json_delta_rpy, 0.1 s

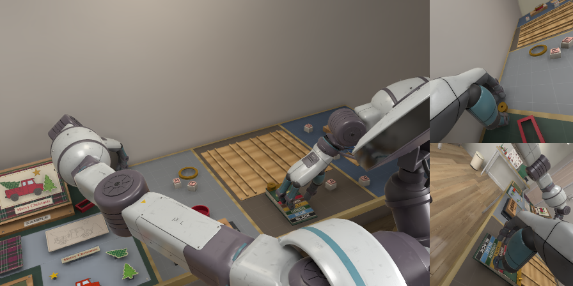R 581 -50 52, 23 2 -97, -4 100 1, 40, tips 21 27 153, 34 88 155, 9 88 155. L 1009 420 19, 1 -3 -100, -59 81 -3, 38, tips 21 -28 154, 34 -87 155, 9 -87 155. Base. Camera -238 490 819, 81 -29 -51, -37 -93 -5

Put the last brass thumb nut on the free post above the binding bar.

{"left": {"position": {"x": -0.2, "y": -0.1, "z": -1.0}, "rotation": {"roll": 0.0, "pitch": -0.2, "yaw": -0.1}, "grip": 0.21, "thumb": {"thumb_x": 0.0, "thumb_y": -3.4, "thumb_z": 0.0}, "index": {"index_x": 0.0, "index_y": 3.3, "index_z": 0.0}, "middle": {"middle_x": 0.0, "middle_y": 3.7, "middle_z": 0.0}}}
